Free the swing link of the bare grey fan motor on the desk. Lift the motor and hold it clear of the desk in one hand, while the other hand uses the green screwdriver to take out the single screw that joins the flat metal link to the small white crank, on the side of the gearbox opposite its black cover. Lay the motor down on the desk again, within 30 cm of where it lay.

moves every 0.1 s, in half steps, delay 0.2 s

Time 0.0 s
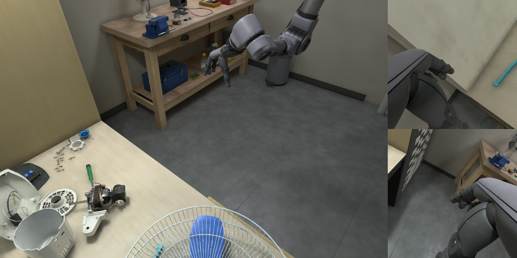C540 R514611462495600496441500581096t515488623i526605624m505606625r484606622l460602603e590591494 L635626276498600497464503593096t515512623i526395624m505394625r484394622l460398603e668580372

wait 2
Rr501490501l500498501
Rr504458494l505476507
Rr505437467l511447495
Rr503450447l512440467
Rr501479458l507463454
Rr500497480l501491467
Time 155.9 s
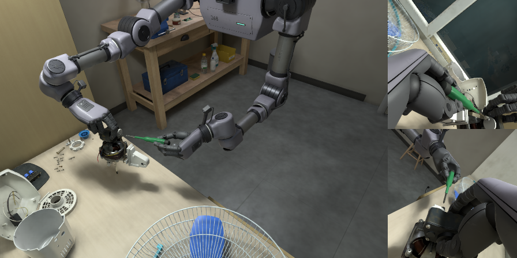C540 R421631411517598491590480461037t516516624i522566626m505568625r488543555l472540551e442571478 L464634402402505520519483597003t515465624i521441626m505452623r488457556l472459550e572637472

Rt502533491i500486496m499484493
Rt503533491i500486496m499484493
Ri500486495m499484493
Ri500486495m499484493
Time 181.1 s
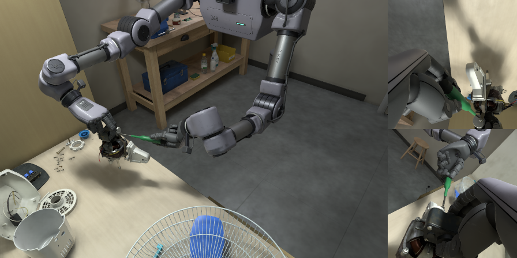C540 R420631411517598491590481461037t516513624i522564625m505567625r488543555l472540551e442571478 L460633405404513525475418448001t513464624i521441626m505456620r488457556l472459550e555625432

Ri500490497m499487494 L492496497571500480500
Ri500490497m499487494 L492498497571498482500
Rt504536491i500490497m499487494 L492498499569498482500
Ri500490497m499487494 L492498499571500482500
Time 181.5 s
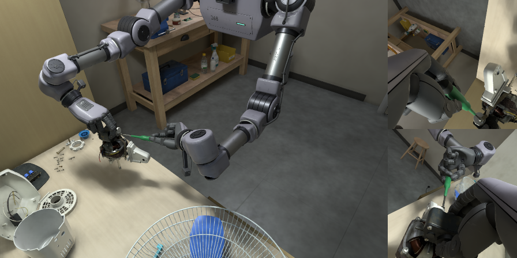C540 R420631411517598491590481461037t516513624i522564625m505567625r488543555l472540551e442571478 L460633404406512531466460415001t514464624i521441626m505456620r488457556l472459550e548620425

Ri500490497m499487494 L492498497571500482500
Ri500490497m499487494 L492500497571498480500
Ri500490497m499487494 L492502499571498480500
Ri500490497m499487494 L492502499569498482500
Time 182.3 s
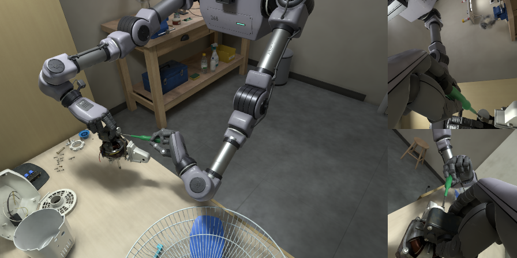C540 R420631411517598491590481461037t516513624i522564625m505567625r488543555l472540551e442571478 L460633403407502538472562427001t514464624i521441626m505456620r488457556l472459550e536610420

Ri500490497m499487494 L492504501571498480500
Ri500490497m499487494 L492504503571498482500
Ri500490497m499487494 L494504502571498482500
Ri500490497m499487494 L494504502573498480500
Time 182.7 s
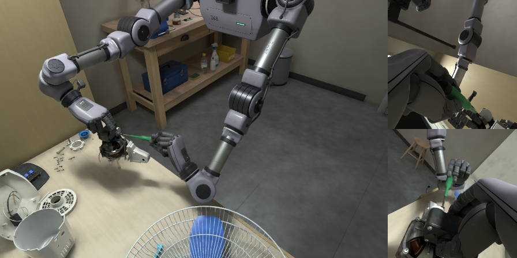C540 R420631411517598491590481461037t515513624i522564625m505567625r488543555l472540551e442571478 L460633403407496537484593467001t514464624i521441626m505456620r488457556l472459550e536616428

Ri500490497m499487494 L494504502571496480500
Ri500490497m499487494 L494504502571496482500
Ri500490497m499487494 L494502502551498488500
Ri500490497m499487494 L494500502524498494500
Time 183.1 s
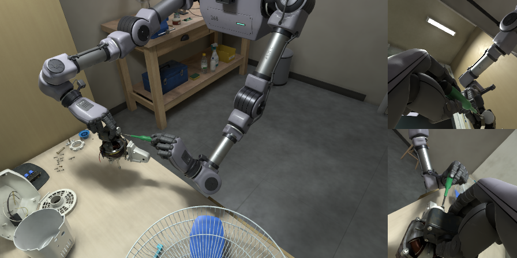C540 R420631411517598491590481461037t515513624i522564625m505567625r488543555l472540551e442571478 L460634403406492532498598518001t514464624i521441626m505456620r488457556l472459550e545628446

Ri500490497m499487494
Ri500490497m499487494
Ri500490497m499487494 Lt511476490i498526488m500503498
Ri500490497m499487494
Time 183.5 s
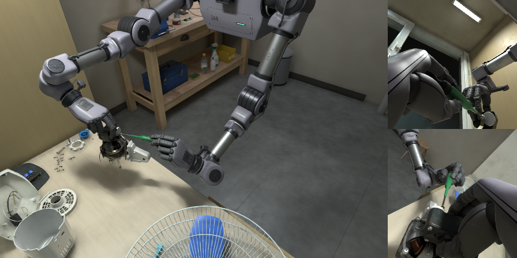C540 R420631411517598491590481461037t515513624i522564625m505567625r488543555l472540551e442571478 L460634403405491530502594534001t514464624i521441626m505456620r488457556l472459550e546630450

Ri500490497m499487494 L498500500
Ri500490497m499487494 L502500498
Ri500490497m499487494 L506500498t509475490i498527487m500501499
Ri500489497m499487494 L510498495498500500500
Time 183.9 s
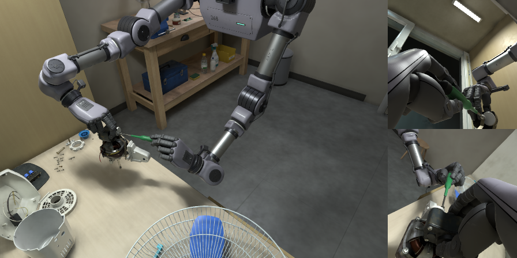C540 R420631411517598491590481461037t516514624i522564625m505567625r488543555l472540551e442571478 L460634403405491530502594534001t516465624i521441626m505457620r488457556l472459550e547630450

Ri500488496m499486493 L510496495465500509500t507475490m500499501
Ri500487496m499485494 L509496493425502520500t503480493i498523490
Ri500486496m499485494 L505492492404502526500t500480492i498522490m500498501
Ri500486496m499485494 L502490496398502529500t501477491i498524490m500500499
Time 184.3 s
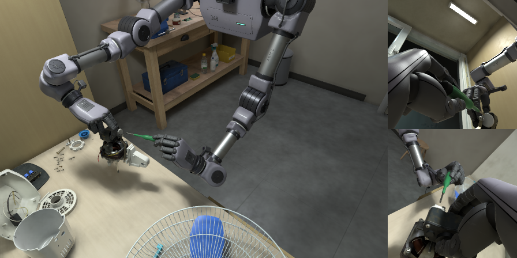C540 R421631411517598491590480461037t517515625i522566626m505568625r488543555l472540551e442572478 L462634403405492532497599516001t520466624i521441626m505458619r488457556l472459550e544626441

Rt502534490i500486495m499485493 L502494500398504529500t502473489i498525488m500502498
Ri500486495m499485493 L502494500398504527500t503474489
Ri500486496m499485494 L502494502398504527500m500502499
Rt501533491i500486496m499485494 L502496504398504527500m500501500
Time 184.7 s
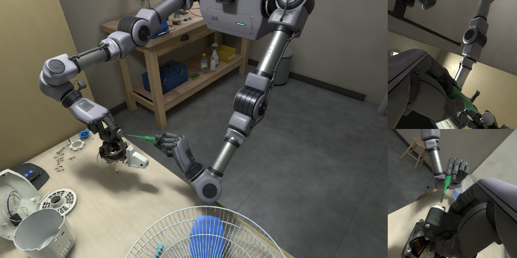C540 R421631411517598491590480461037t517515625i522566626m505568625r488543555l472540551e442572478 L463633402407499536477580444001t517466624i521442626m505457619r488457556l472459550e539614423

Ri500486496m499485494 L502498504398504527500
Ri500485496m499485494 L500496504396504527500
Ri500486496m499485494 L500498504400502526500
Ri500486495m499485493 L502500504402502528500
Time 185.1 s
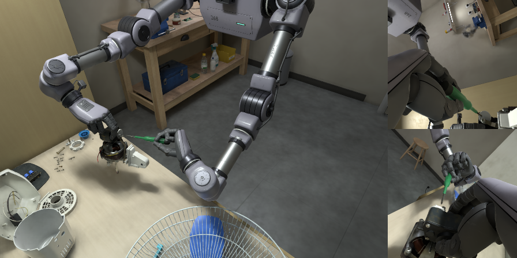C540 R421631411517598491590480461037t517516625i522566626m505568625r488543555l472540551e442571478 L463633403407508535466512407001t516465624i521442626m505458619r488457556l472459550e547617423

Ri500485495m499485494 L502502504400504528500
Ri500486495m499485493 L500500504398502527500
Rt501533491i500486496m499485494 L500500504402502526500
Ri500486496m499485494 L500502504400502528500
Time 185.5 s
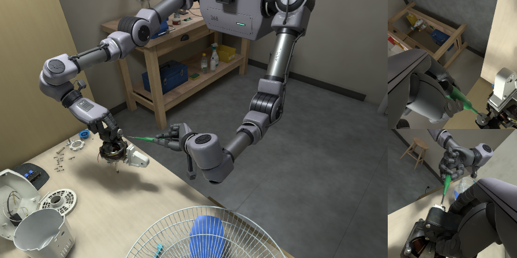C540 R421631411517598491590480461037t517516625i522566626m505568625r488543555l472540551e442571478 L464633404405513528470437428001t516465624i521441626m505458619r488457556l472459550e556625429

Ri500486496m499485494 L500502502402502528500
Ri500485496m499484494 L500502502402502528500
Ri500485496m499484494 L498504500402502528500
Ri500485495m499484493 L498504498400502528500
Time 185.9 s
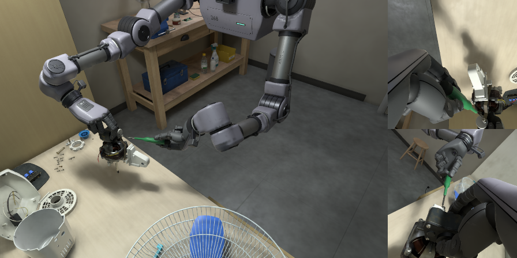C540 R421631411517598491590480461037t516516625i522567626m505569625r488543555l472540551e442571478 L464634404403511520487401494001t516465624i521441626m505458619r488457556l472459550e567632443

Ri500485495m499484493 L498504498402500528500
Ri500485495m499484493 L498504498404500528500
Ri500486496m499484494 L498504498424500522500t504475489m500500501
Ri500486496m499484494 L498504496447498516500
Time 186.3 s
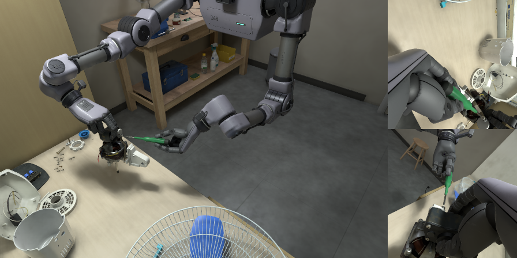C540 R421631411517598491590480461037t516516625i522566626m505569625r488543555l472540551e442571478 L464634404401504516508424564001t516465624i521441626m505458619r488457556l472459550e575637463

Ri500486495m499484493 L498502496461500511500
Ri500485495m499484493 L498500496463500511500t504478492i498524489m500499500
Ri500485495m499484493 L498500498465500511500t503481493i498522490m500498501
Ri500486496m499484494 L498504498469498509500t504478492i498523489m500499500
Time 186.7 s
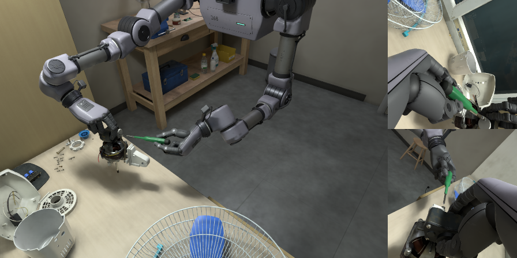C540 R421631411517598491590480461037t516516624i522566626m505569625r488543555l472540551e442571478 L463635404401500517515457589001t515465624i521442626m505458620r488457556l472459550e574637471

Ri500486496m499484494 L498502498482498505500t504475490i498525489m500501500
Ri500486496m499484494 L498500498i498525488m500501499
Ri500485495m499484493 Lt504479492i498522490m500498501
Ri500485495m499484493 Lt504483495i498520492m500496502
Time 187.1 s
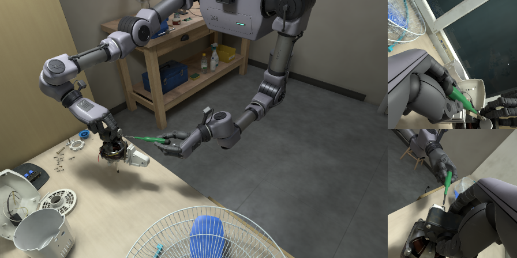C540 R421631411517598491590480461037t516516624i522567626m505569626r488543555l472540551e442571478 L463635403401497516516475595001t515466624i521442626m505457620r488457556l472459550e570637476

Ri500485495m499484493 Li498520491m500497502
Ri500486496m499484494
Ri500486496m499484494 Lt504483494
Ri500486496m499484494
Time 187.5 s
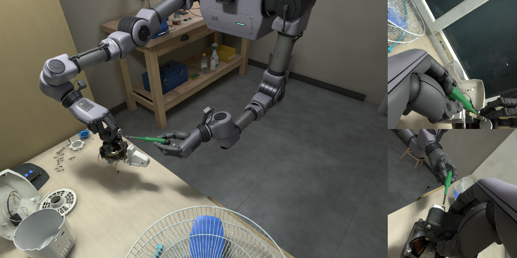C540 R421631411517598491590480461037t516516625i522566626m505569625r488543555l472540551e442571478 L463635403401497516516475595002t515466624i521442626m505456620r488457556l472459550e570637476

Ri500485495m499484493
Ri500485495m499484493
Ri500485495m499484493
Ri500486496m499484494
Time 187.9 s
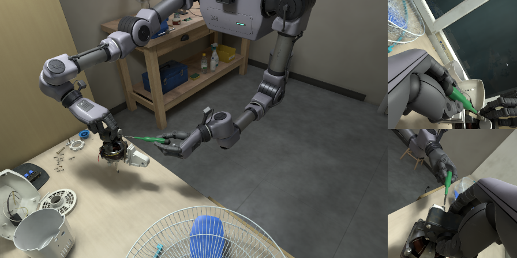C540 R421631411517598491590480461037t516516624i522566626m505569626r488543555l472540551e442571478 L463635403401497516516475595002t515466624i521442626m505456620r488457556l472459550e570637476

Ri500486496m499484494
Ri500486496m499484494
Ri500485495m499484493
Ri500485495m499484493
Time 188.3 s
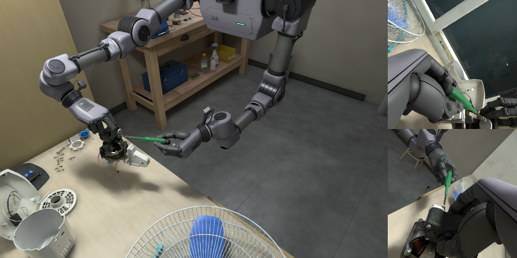C540 R421631411517598491590480461037t516516624i522567626m505569626r488543555l472540551e442571478 L463635403401497516516475595002t515466624i521442626m505456620r488457556l472459550e570637476

Ri500485495m499484493
Ri500486496m499484494
Ri500486496m499484494 L498498496500502500500
Ri500486496m499484494 L498498494500506502500
Ri500485495m499484493 L496498494
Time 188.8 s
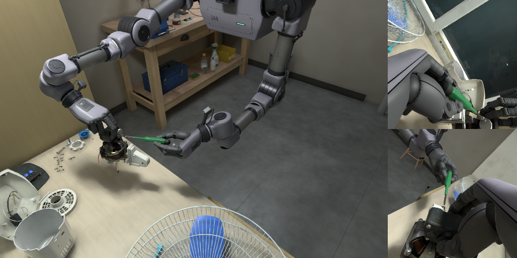C540 R421631411517598491590480461037t516516624i522566626m505569626r488543555l472540551e442571478 L463635403401497516517475595002t515466624i521442626m505456620r488457556l472459550e570637476

Ri500485495m499484493
Ri500485495m499484493
Ri500486496m499484494
Ri500486496m499484494
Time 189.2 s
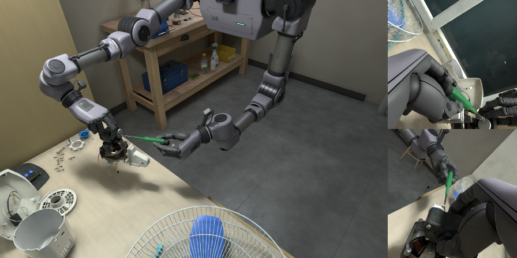C540 R421631411517598491590480461037t516516624i522566626m505569625r488543555l472540551e442571478 L463635403402496519519475595002t515466624i521442626m505456620r488457556l472459550e570637474

Ri500486496m499484494 L498498498
Ri500485495m499484493 Lm500499500
Ri500485495m499484493
Ri500485495m499484493
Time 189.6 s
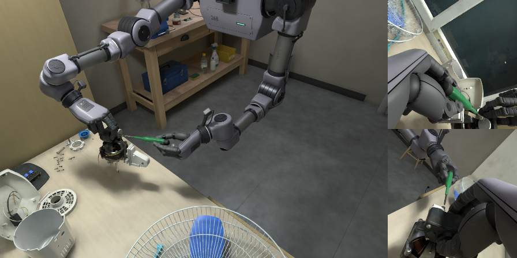C540 R421631411517598491590480461037t516516624i522567626m505569626r488543555l472540551e442571478 L463635403402496519519475595002t515466624i521442626m505456620r488457556l472459550e570637474

Ri500485496m499484494
Ri500486496m499484494
Ri500485495m499484494
Ri500485495m499484493
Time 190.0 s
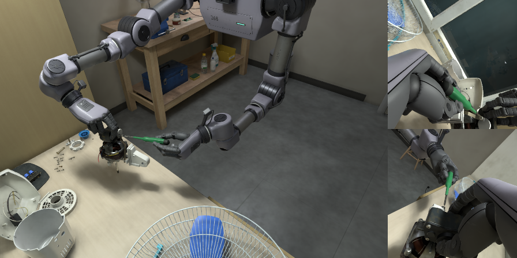C540 R421631411517598491590480461037t516516624i522566626m505569626r488543555l472540551e442571478 L463635403402496519519475595002t515466624i521442626m505456620r488457556l472459550e570637474

Ri500485495m499484493
Ri500485495m499484493
Ri500486495m499484493
Ri500486495m499484494
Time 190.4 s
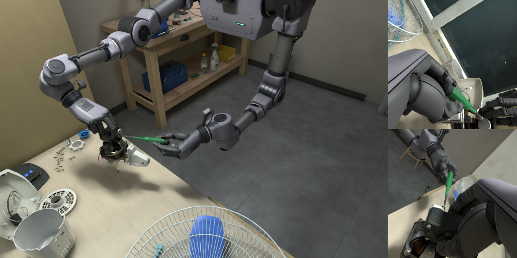C540 R421631411517598491590480461037t516516624i522566626m505569625r488543555l472540551e442571478 L463635403402496519519475595002t515466624i521442626m505456620r488457556l472459550e570637474

Ri500486496m499484494
Ri500485496m499484494
Ri500485496m499484494
Ri500485495m499484493 L498500500
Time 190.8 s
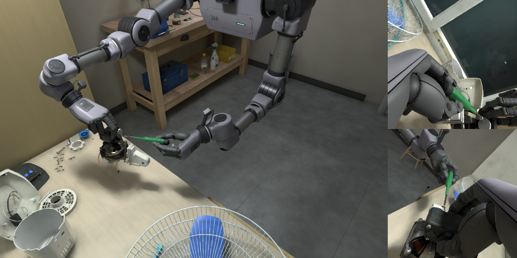C540 R421631411517598491590480461037t516516624i522567626m505569626r488543555l472540551e442571478 L463635403402496519519475595002t515466624i521442626m505456620r488457556l472459550e570637474

Ri500485495m499484493 L498500500500502500500
Ri500485495m499484493
Ri500486495m499484493 L498500498
Ri500486495m499484494 L496500500
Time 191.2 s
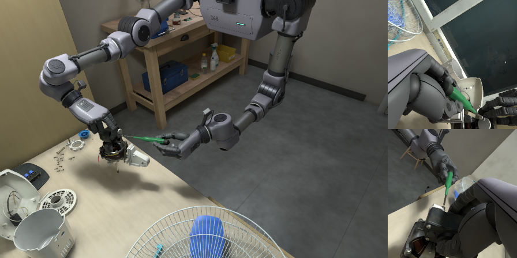C540 R421631411517598491590480461037t516516624i522566626m505569625r488543555l472540551e442571478 L463635403402496519520474595002t515466624i521442626m505456620r488457556l472459550e570637474

Ri500485496m499484494 L494500500
Ri500485496m499484494 L494500500
Ri500485495m499484493 L494500500t505482494m500498502
Ri500485495m499484493 L492498501
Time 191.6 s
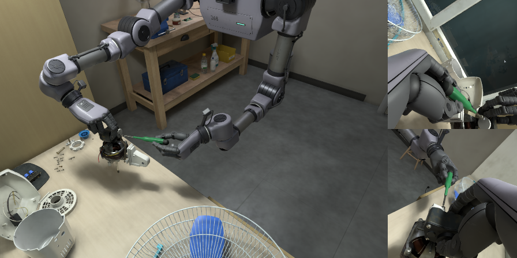C540 R421631411517598491590480461037t516516624i522567626m505569626r488543555l472540551e442571478 L462635403402496520520474595002t515466624i521442626m505456620r488457556l472459550e569637474

Ri500485495m499484493 L490498501
Ri500486496m499485494 L488500501t504481493i498521491m500499500
Ri500487496m499485494 L488500501t505478491i498522490m500501499
Rt504534491i500487496m499485494 L488496503508500499500t505475490i498523489m500502498
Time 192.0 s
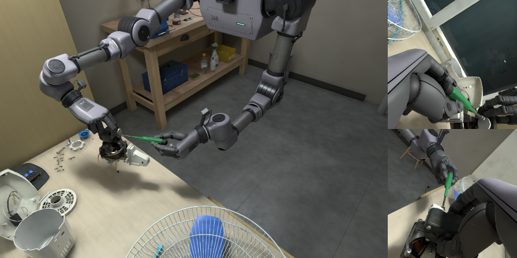C540 R420631411517598491590481461037t514515624i522565626m505568625r488543555l472540551e442571478 L461635403402496519520474595002t515466624i521442626m505456620r488457556l472459550e568637475

Rt505534491i500488496m499485494 L492496505524500494500t505474490i498524489
Rt506535491i500489496m499486494 L494496502535500489500t505475490m500502499
Rt507535491i500489496m499486494 L496498500541500489500
Ri500490497m499486495 L494498500551500486500
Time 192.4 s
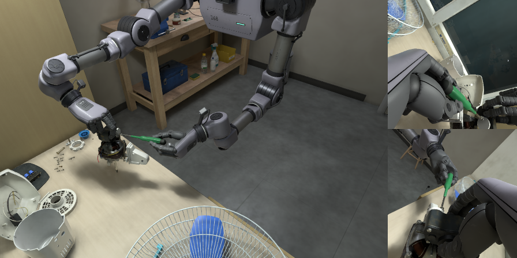C540 R420631411517598491590481461037t513514624i522564625m505567625r488543555l472540551e442571478 L460635404402497519519463591001t515465624i521442626m505457619r488457556l472459550e570637471

Ri500490497m499486495 L494498500563500483500
Ri500490497m499487495 L496496498567498480500
Ri500489497m499487494 L496494500567498480500
Ri500489497m499487494 L496496500567500480500
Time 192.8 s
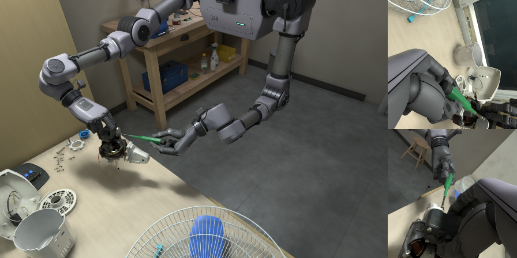C540 R420631411517598491590481461037t514513624i522564625m505567626r488543555l472540551e442571478 L460635404402500518513428569001t514465624i521442626m505456620r488457556l472459550e571637462

Ri500489497m499487494 L494494500569500480500t508475490i498525488
Ri500489496m499487494 L494494500567500480500
Ri500489496m499487494 L494494500567500480500
Rt505535491i500489496m499487494 L494494500569500480500
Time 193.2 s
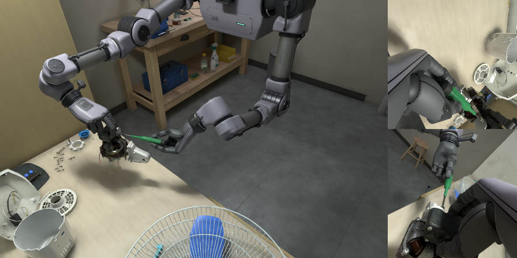C540 R420631411517598491590481461037t515513624i522564625m505567626r488543555l472540551e442571478 L460634405402505518500403526001t513465624i521442626m505456620r488457556l472459550e566634449

Ri500490497m499487494 L494494499569500482500
Rt506536491i500490497m499487494 L494494499567500482500t509475490
Ri500490497m499487494 L494494499569500482500
Ri500490496m499487494 L494494499567500482500
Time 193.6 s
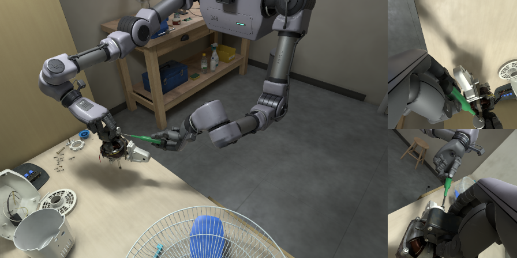C540 R420631411517598491590481461037t515513625i522564625m505567625r488543555l472540551e442571478 L460634405403509520486404476001t513465624i521442626m505456620r488457556l472459550e560629438

Ri500489497m499487495 L494494499567500482500
Ri500489497m499487495 L494494497567500482500
Rt504535491i500489497m499488495 L494496497567500480500
Ri500489496m499487494 L494496497567498480500t510475490m500503498
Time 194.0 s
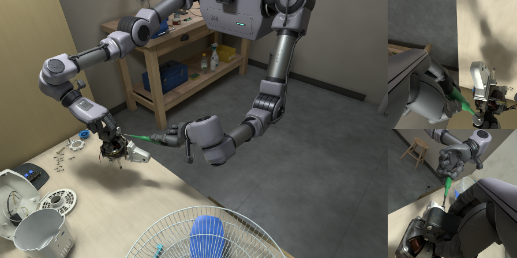C540 R420631411517598491590481461037t516513625i522564625m505567625r488543555l472540551e442571478 L461633404404511525475430433001t514465624i521442626m505456620r488457556l472459550e554624430

Ri500489496m499487494 L494496497567498482500
Rt503535491i500489497m499487494 L494498499567498482500
Ri500489497m499488494 L494498497567498482500
Ri500489497m499488494 L494498497569498482500
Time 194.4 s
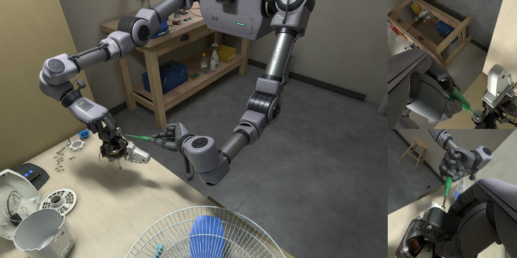C540 R420631411517598491590481461037t517513625i522564625m505566625r488543555l472540551e442571478 L461633404405511530469474409001t514465624i521442626m505457619r488457556l472459550e548619425

Ri500489496m499487494 L494498497569498482500
Ri500489496m499487494 L492500497567498482500
Ri500489496m499487494 L494500499567498482500
Ri500490497m499488495 L494500499567498482500
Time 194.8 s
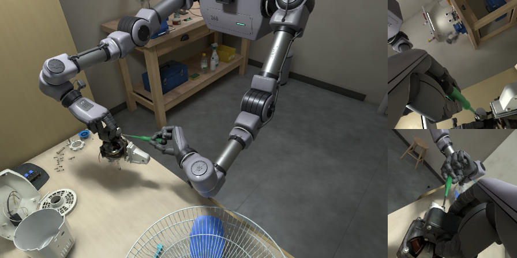C540 R420631411517598491590481461037t516514625i522564625m505567625r488543555l472540551e442571478 L460633403406508533470526408001t514465624i521442626m505457619r488457556l472459550e542615422

Ri500489497m499488495 L494500499567498482500
Ri500489497m499488495 L494500497567498482500
Ri500489496m499487494 L494502499567498482500
Ri500489496m499487494 L494504499569498480500
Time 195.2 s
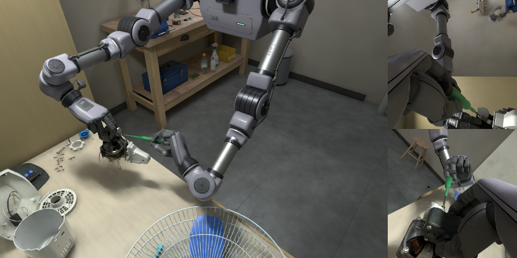C540 R420631411517598491590481461037t516514625i522564625m505567625r488543555l472540551e442571478 L460633403406503535477570432001t514465624i521442626m505457619r488457556l472459550e538614423

Ri500489496m499487494 L494504500567498480500
Rt503535491i500489497m499487494 L494504500567498482500t510474489i498525488m500502499
Ri500490497m499487494 L494504500563498485500
Ri500490497m499487494 L494502500537498491500
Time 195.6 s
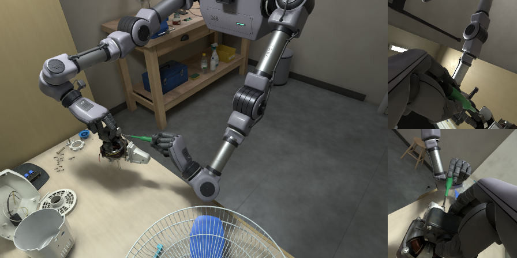C540 R420631411517598491590481461037t516513625i522564625m505567625r488543555l472540551e442571478 L460633402406499535489596474001t514465624i521442626m505457619r488457556l472459550e540620432

Ri500489497m499488495 Lt506474490
Ri500489497m499488495
Ri500489497m499487495 Lt503475490
Ri500489496m499487494 L496498502502500500500
